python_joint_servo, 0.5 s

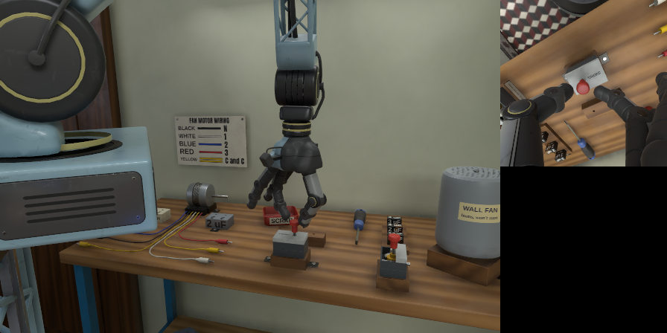R joints -9 35 21 132 -33 18 -57, 472 224 118, -2 3 -100, -42 91 4, 30, tips 0 -28 175, 30 109 168, 0 26 177, -30 116 164. Torso joints 645. Base. Camera 170 -516 403, 26 94 -21, 96 -27 -3
arm.servo_j([-0.153, 0.613, 0.365, 2.304, -0.582, 0.308, -0.991])
arm.gripper.move(0.030)
arm.move_thumb(0.000, -0.028, 0.175)
arm.move_index(0.030, 0.109, 0.168)
arm.move_middle(0.000, 0.026, 0.177)
arm.move_ring(-0.030, 0.116, 0.164)
torso.move(0.645)
base.move(0.000, 0.000, 0.000)

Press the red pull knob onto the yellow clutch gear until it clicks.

arm.servo_j([0.011, 0.472, 0.549, 2.304, -0.452, 0.472, -1.110])
arm.gripper.move(0.050)
arm.move_thumb(0.000, -0.037, 0.175)
arm.move_index(0.030, 0.124, 0.158)
arm.move_middle(0.000, 0.036, 0.178)
arm.move_ring(-0.030, 0.122, 0.159)
